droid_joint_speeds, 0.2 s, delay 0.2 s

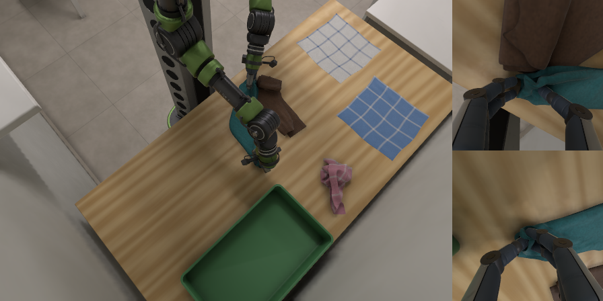R joints 12 -10 86 -17 -47 -148, 405 -308 801, -10 7 -99, -81 58 12, 0, tips 0 -3 145, 12 5 147, -12 9 145. L joints -58 -23 94 20 -29 153, 211 -29 800, 2 -7 -100, 31 -95 7, 33, tips 0 26 146, 12 -25 147, -12 -25 146. Torso joints 784. Base. Camera 441 -624 1750, -16 29 -94, 86 51 1

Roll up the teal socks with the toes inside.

[0.00, 0.00, 0.00, 0.00, 0.00, 0.00, 1.00, 0.000, 0.000, 0.000, 0.000, 0.000, 0.000, 0.000, 0.000, 0.000, -0.02, 0.00, -0.02, -0.01, 0.02, 0.01, 0.73, 0.000, 0.000, 0.000, 0.000, 0.000, 0.000, 0.000, 0.000, 0.000, 0.000, 0.000, 0.000, 0.00]
